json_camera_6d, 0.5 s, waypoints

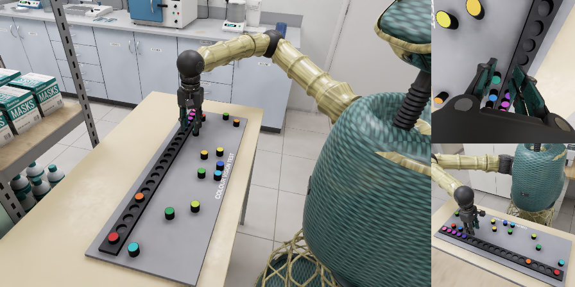R -91 -68 998, -5 80 60, -97 -18 17, 36. Camera 1486, 4 -80 -60
{"arm": {"position": [-0.091, -0.068, 0.998], "rotation": [-0.243, 0.577, -0.780, -0.969, -0.184, 0.166], "gripper": 0.036}}

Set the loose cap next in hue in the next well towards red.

{"arm": {"position": [0.015, 0.038, 0.874], "rotation": [-0.243, 0.581, -0.777, -0.969, -0.178, 0.170], "gripper": 0.036}}
